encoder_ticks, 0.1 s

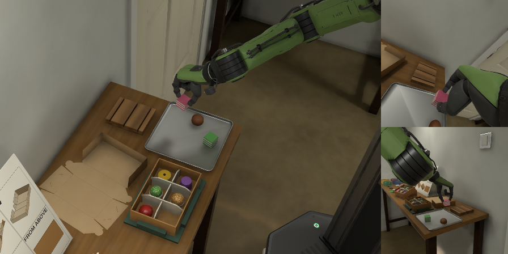R joints -9 41 105 -84 82, 400 -472 920, 5 -7 -100, 33 -94 8, 15, tips 15 26 124, 15 68 125, 6 44 68, -10 41 60. Torso joints 832. Base. Camera 1089 436 2074, -42 -52 -75, -83 54 8
1943,2519,3240,1092,2985,15,15,26,124,15,68,125,6,44,68,-10,41,60,832,0,0,2048

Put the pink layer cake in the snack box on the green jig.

1963,2527,3225,1059,3013,1,15,33,123,15,62,124,6,44,68,-10,41,60,832,0,0,2048
